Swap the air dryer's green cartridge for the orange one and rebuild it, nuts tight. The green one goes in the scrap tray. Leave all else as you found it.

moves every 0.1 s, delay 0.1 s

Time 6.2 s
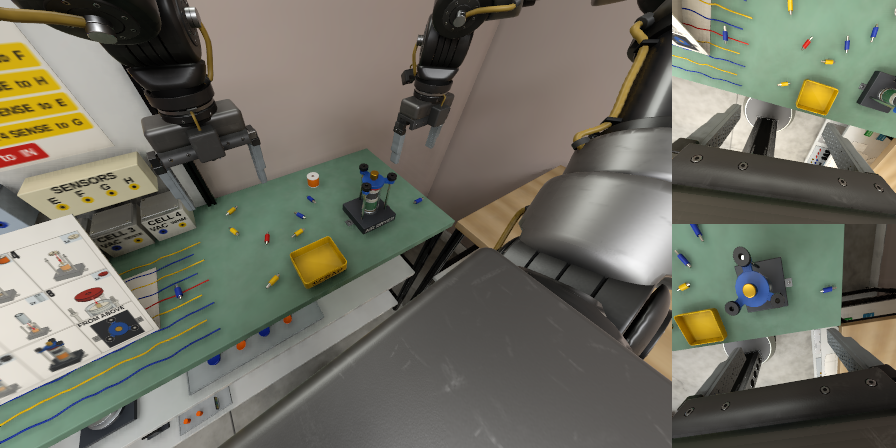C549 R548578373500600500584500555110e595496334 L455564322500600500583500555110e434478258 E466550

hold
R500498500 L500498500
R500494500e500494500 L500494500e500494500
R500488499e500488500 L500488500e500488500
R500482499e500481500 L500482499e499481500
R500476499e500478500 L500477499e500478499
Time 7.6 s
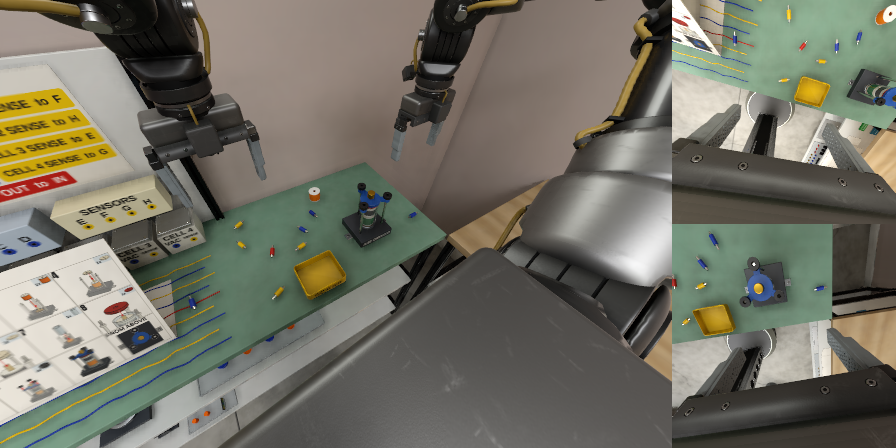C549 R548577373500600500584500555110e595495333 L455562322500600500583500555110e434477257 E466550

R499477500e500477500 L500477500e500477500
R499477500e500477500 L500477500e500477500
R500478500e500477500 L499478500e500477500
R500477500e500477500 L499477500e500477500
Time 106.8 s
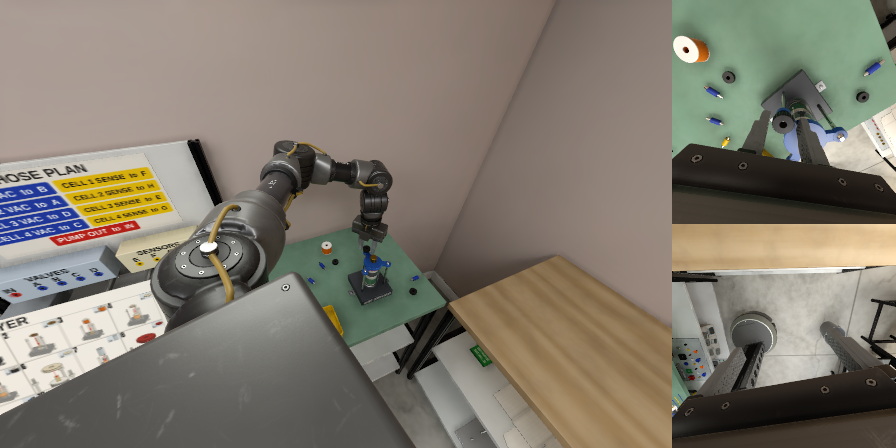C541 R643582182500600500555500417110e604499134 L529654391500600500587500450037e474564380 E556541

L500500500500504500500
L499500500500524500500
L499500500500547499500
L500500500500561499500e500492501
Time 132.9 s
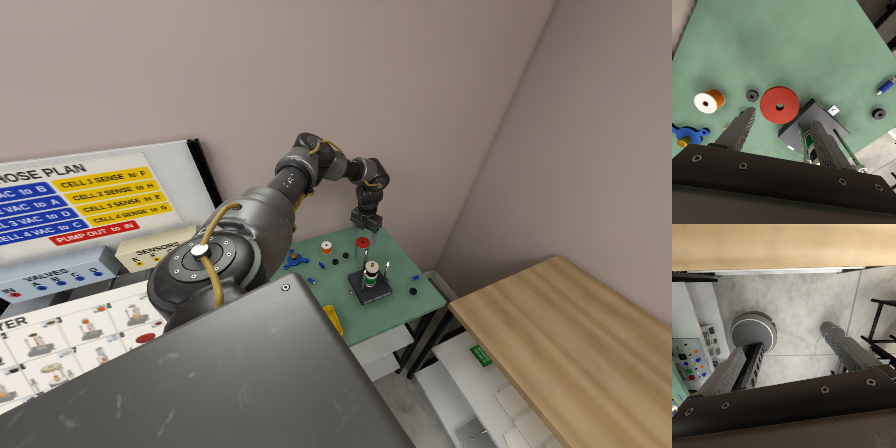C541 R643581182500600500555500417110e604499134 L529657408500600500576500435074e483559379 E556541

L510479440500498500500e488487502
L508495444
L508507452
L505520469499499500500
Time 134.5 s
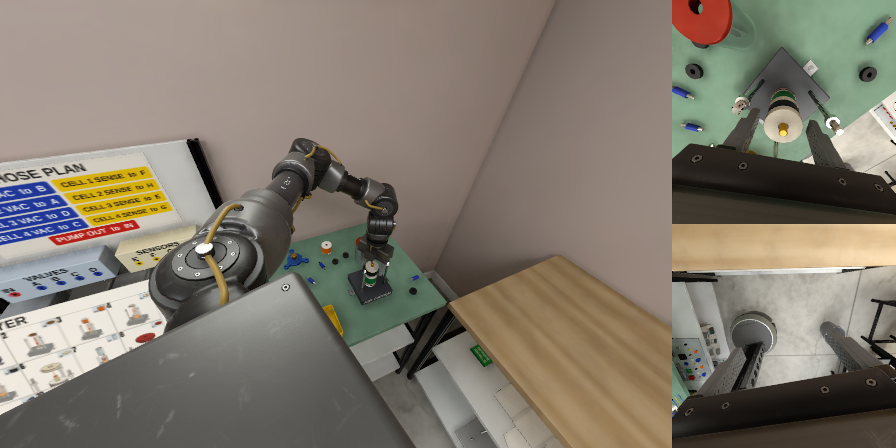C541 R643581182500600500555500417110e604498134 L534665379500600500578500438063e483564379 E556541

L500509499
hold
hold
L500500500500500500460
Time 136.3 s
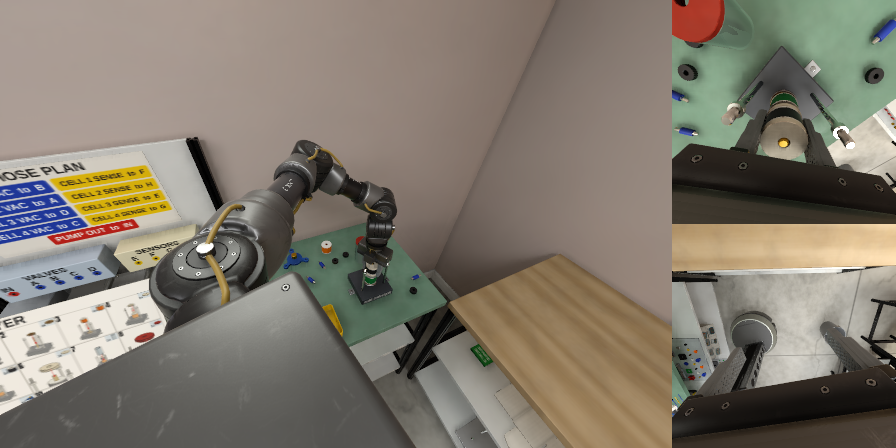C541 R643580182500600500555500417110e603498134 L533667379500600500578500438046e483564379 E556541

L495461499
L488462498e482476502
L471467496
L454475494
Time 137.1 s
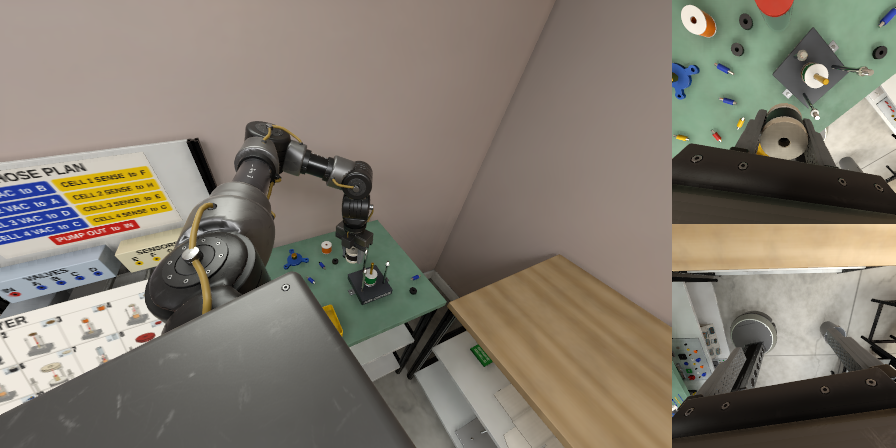C541 R643581182500600500555500417110e604498135 L512648376500600500579500438046e457554380 E556541

L463548495499499500500
L472554495e491516497
L481558497500499500500e503520499
L488557499e514521501
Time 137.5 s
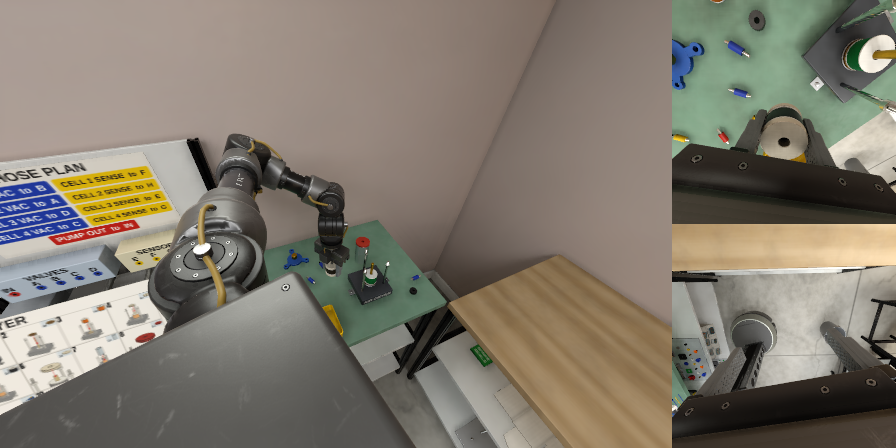C541 R643581182500600500555500417110e604498134 L496665374500600499580500439046e446561378 E556541

L493550499e515521501
L498537500e513519500
L500520499e507510500
Le503503500
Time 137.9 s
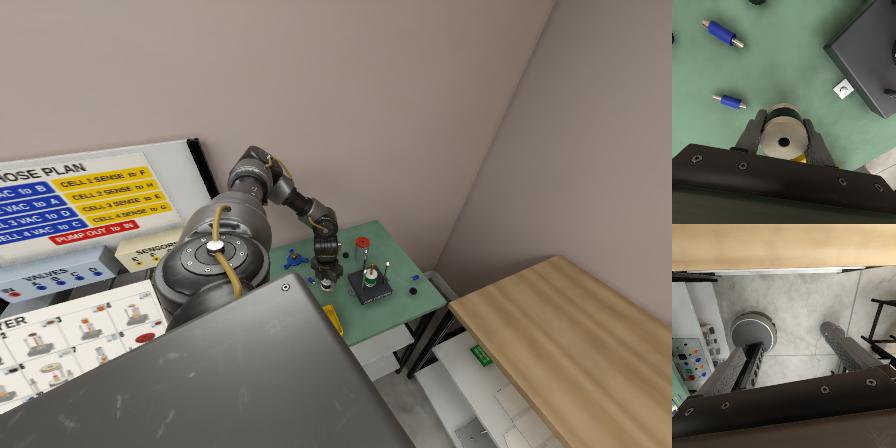C541 R643581182500600500555500417110e604498134 L493685373500600500580500440046e452569378 E556541

hold
L500499500
hold
L500501500
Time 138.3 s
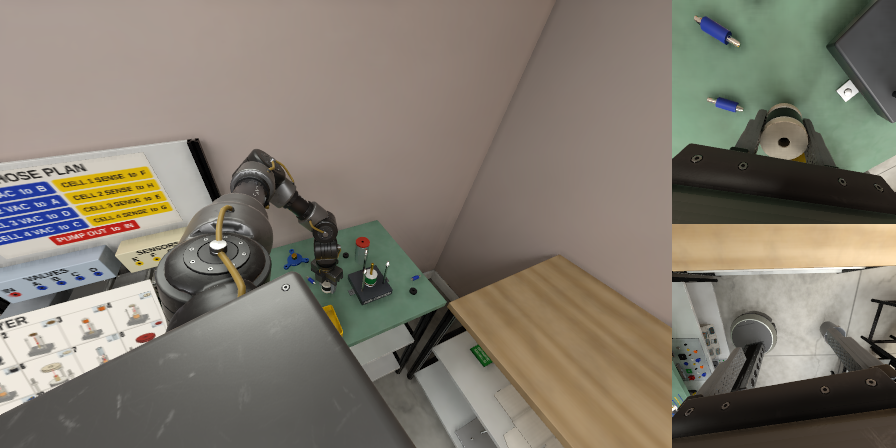C541 R643581182500600500555500417110e604499135 L493687373500600500580500440046e453570378 E556541

L500508500
L500515499
L499516499
L499512500500500500517
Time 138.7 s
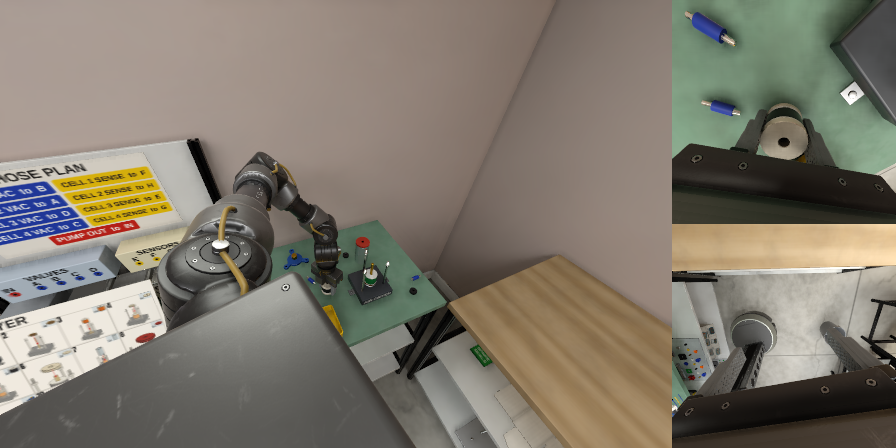C541 R643581182500600500555500417110e604498134 L492691373500600500580500440046e454572378 E556541

L500506500
hold
hold
hold
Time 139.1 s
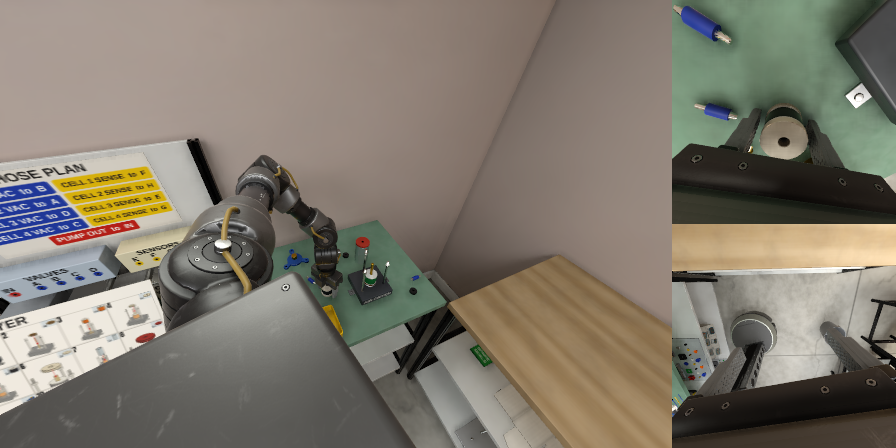C541 R643581182500600500555500417110e604498134 L492693373500600500580500440063e455574378 E556541

L500500500
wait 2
L500487500
L500473500
L501455500
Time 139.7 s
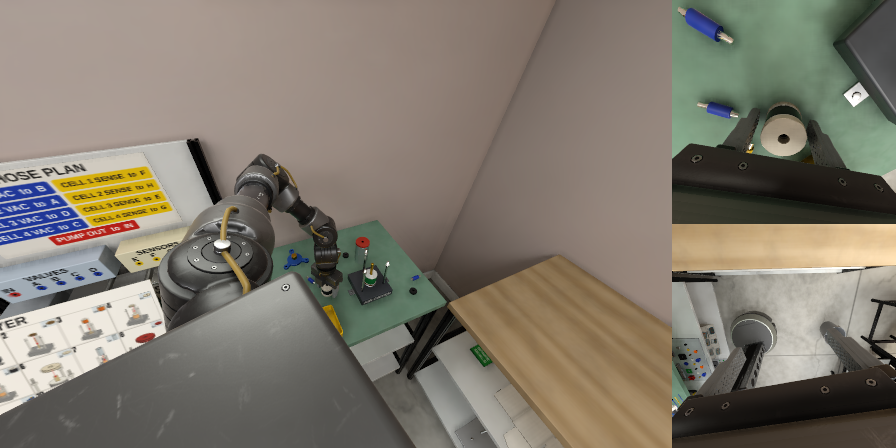C541 R643581182500600500555500417110e604499134 L492690373500600500580500440063e454573377 E556541

L503444500501500500500
L511437502501500499500
L520437503e496475501
L534443505501501500500e514477505
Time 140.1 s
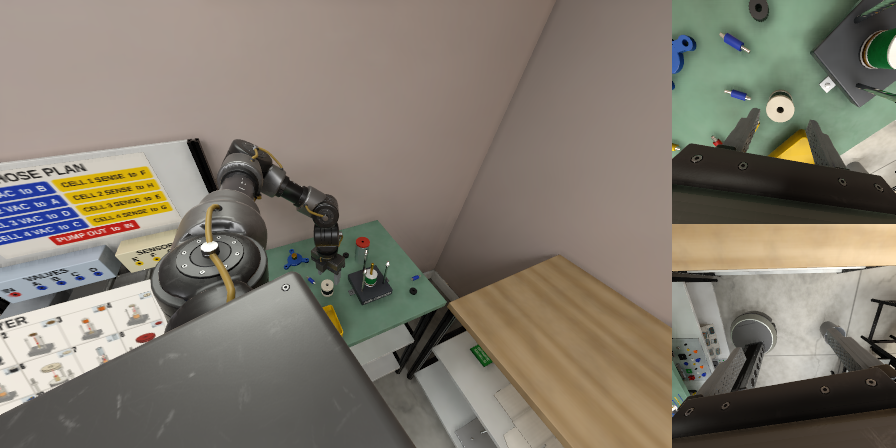C541 R643581182500600500555500417110e604498135 L495668374501600501580500440063e446564377 E556541

L547451507502501500500e531479508
L558464508
L563476509501501499500
L563492508501501499500
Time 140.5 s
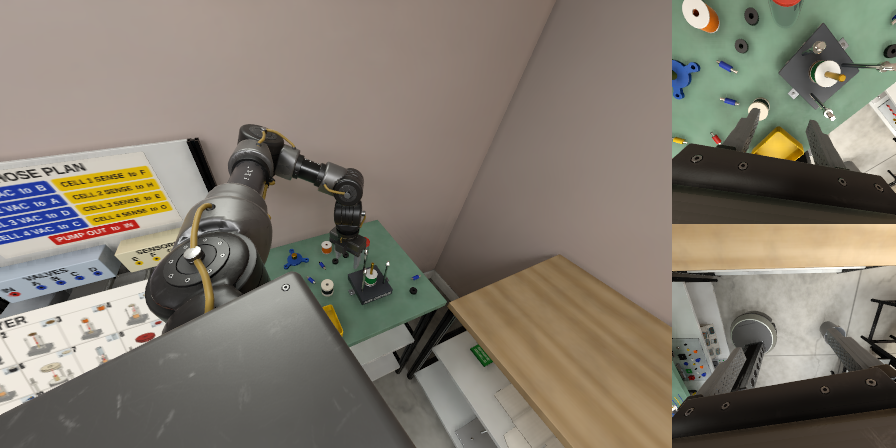C541 R643581182500600500555500417110e604498134 L514650376502600503579500439063e455555380 E556541

L556505507501501499500
L539516505
L520521503
L505516501
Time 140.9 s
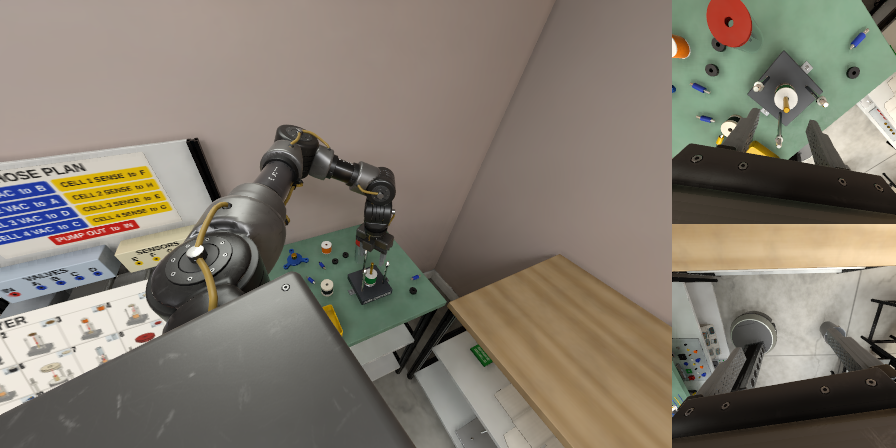C541 R643581182500600500555500417110e603498134 L532653378503600503579500438063e475556380 E556541

L500507500
hold
hold
hold
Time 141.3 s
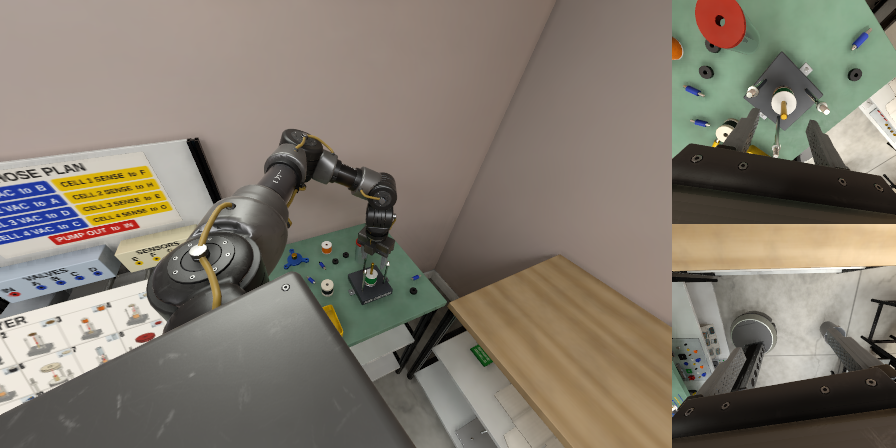C541 R643581182500600500555500417110e604498134 L534656378503600504578500438063e478558380 E556541

L501515500e505505499
L501530500e509513498
L500541500e512522497
L500542501e510523497
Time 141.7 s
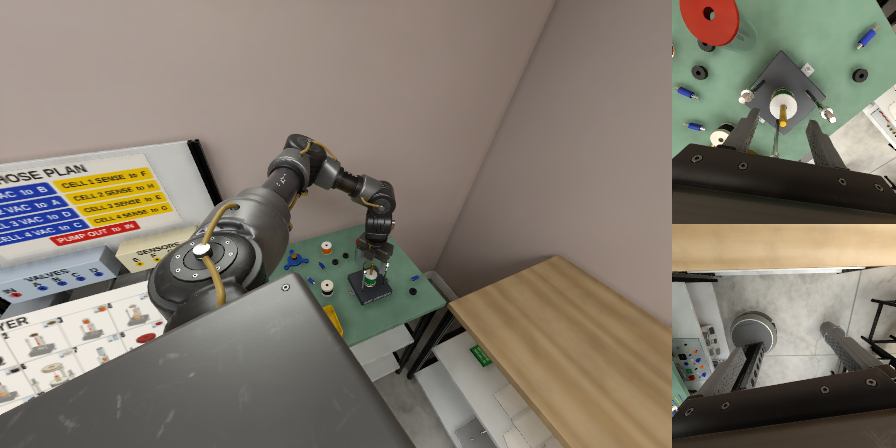C541 R643582182500600500555500417110e604499135 L534664379503600504578500438063e480561380 E556541

L499536500
L499525500
L499512500
L500504499
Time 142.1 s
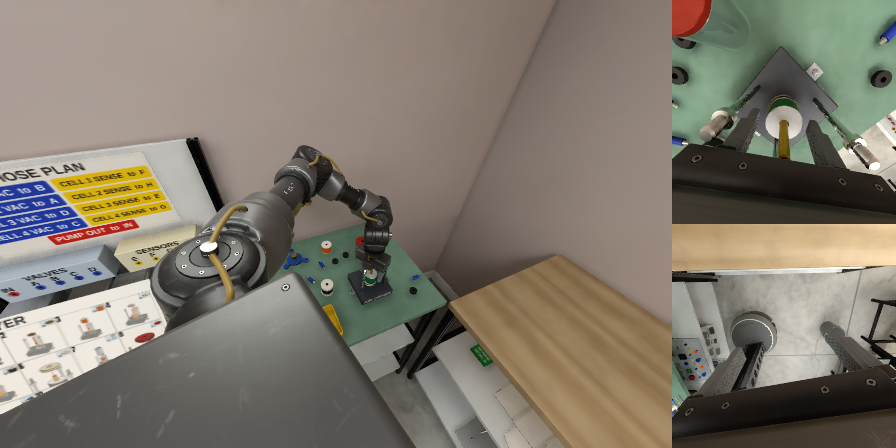C541 R643581182500600500555500417110e603498134 L533675378503600504578500438063e483568378 E556541

hold
L500500500501500500460
L500500501500500500460
L500500500500500500460
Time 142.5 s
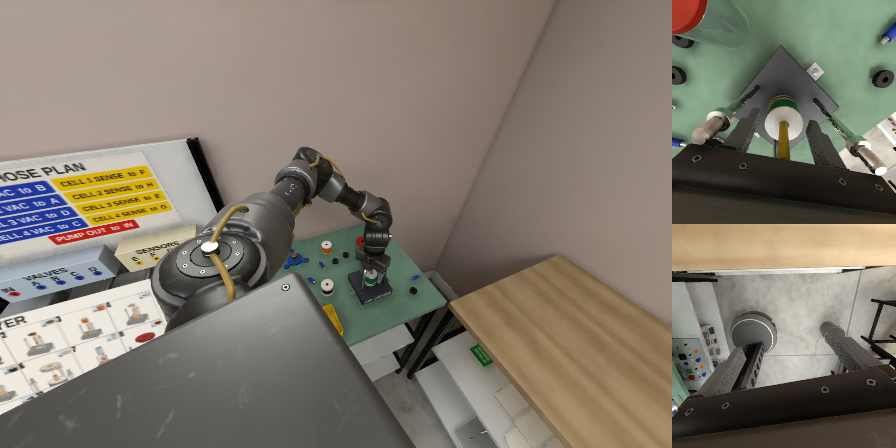C541 R643581182500600500555500417110e603498135 L533676379503600504578500438063e483569378 E556541

L500500500500500500460
L500500500500500500460
L500500500500500500490
L500500500500500500490
L500500500500500500490
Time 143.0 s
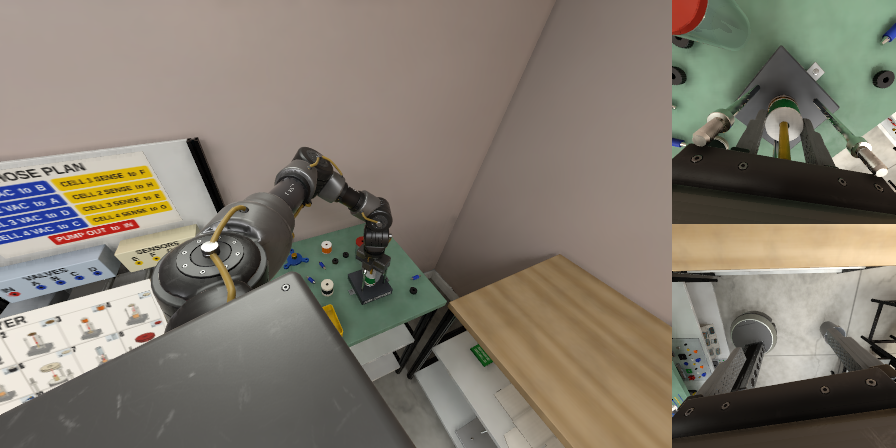C541 R643581182500600500555500417110e603498134 L533676379503600504579500438045e483569378 E556541

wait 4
L500487500
L500474500
L500464500
L500462499
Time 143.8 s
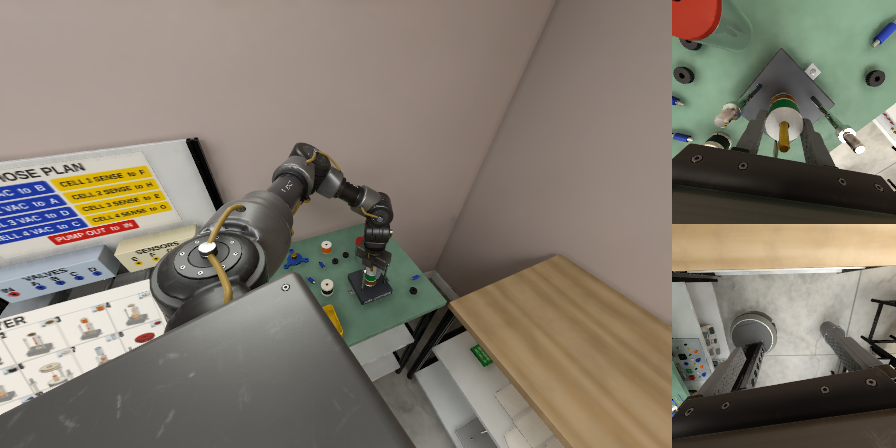C541 R643581182500600500555500417110e603498134 L533670379503600504579500438045e482566378 E556541

L500462499e493478502
L500462499e494477502
L500461499e494477502
L497461497e490479501
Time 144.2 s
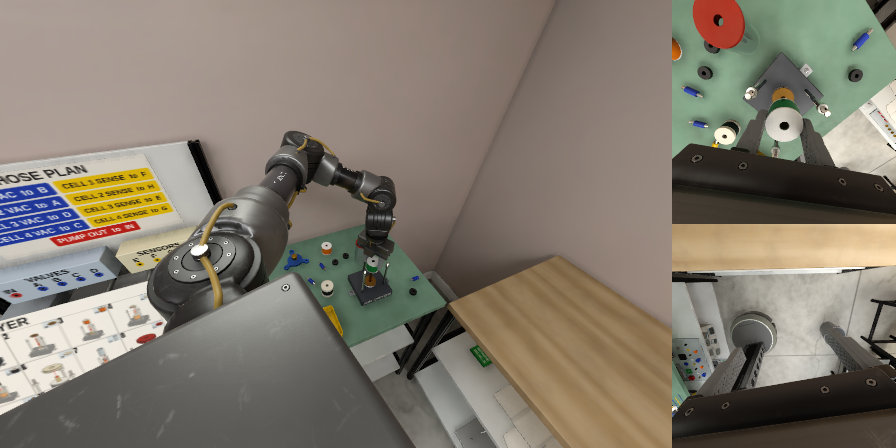C541 R643582182500600500555500417110e604498134 L533656378503600504578500438045e478559380 E556541

L490462490
L480470482
L468485471500502500500
L459500463500504500500
